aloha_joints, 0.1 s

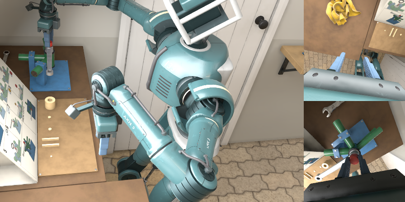R joints 86 64 -77 86 -92 99 43, 484 -409 169, -1 0 -100, -37 -93 0, 25. L joints 109 65 -80 117 111 -110 57, 360 279 296, 1 0 -100, 1 -100 0, 56. Torso joints 422. Base. Camera 496 950 1040, -27 -72 -64, -96 22 16
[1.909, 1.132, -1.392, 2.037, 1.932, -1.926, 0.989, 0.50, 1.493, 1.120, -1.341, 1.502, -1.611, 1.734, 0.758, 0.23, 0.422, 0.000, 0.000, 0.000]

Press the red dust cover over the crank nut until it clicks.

[1.909, 1.131, -1.392, 2.037, 1.932, -1.926, 0.990, 0.50, 1.487, 1.121, -1.343, 1.503, -1.613, 1.725, 0.758, 0.00, 0.422, 0.000, 0.000, 0.000]
